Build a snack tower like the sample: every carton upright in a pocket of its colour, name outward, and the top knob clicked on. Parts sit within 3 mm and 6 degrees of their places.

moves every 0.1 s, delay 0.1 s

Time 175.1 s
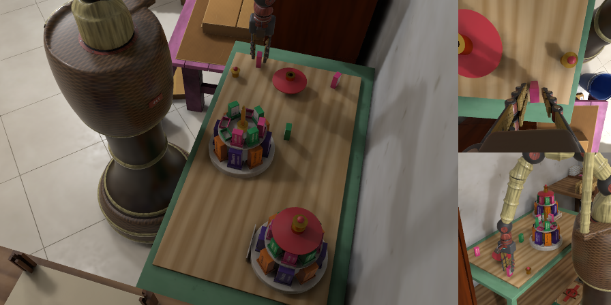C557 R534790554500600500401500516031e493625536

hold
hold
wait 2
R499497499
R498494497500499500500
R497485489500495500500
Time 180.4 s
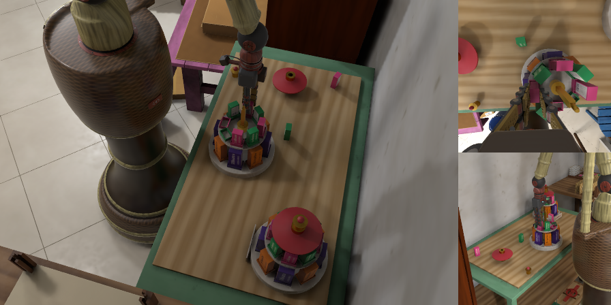C557 R519758464500600499471499404020e475595478

hold
hold
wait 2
R498497500
R498493500
R499480500
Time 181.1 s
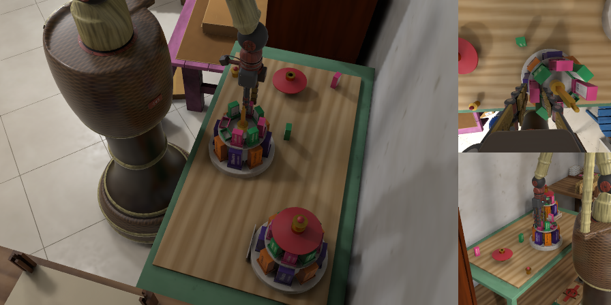C557 R519758464500600499471499404034e475594478

R502467502500499500500
R512461509500495499500
R525465518500490500500
R540481528500484500500
R552498534500479501500
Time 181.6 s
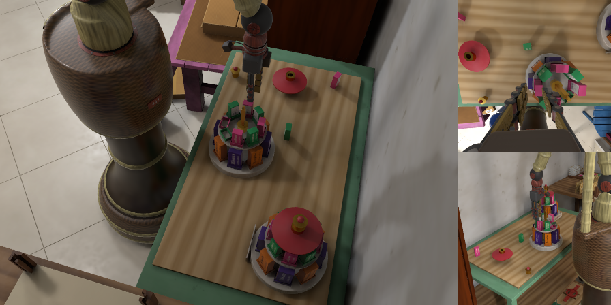C557 R523744468501600499477499403034e469587483

R557514538501477500500
R558519539501477500500
R555522539501477499500
R555522539501477499500
R554523539501477499500
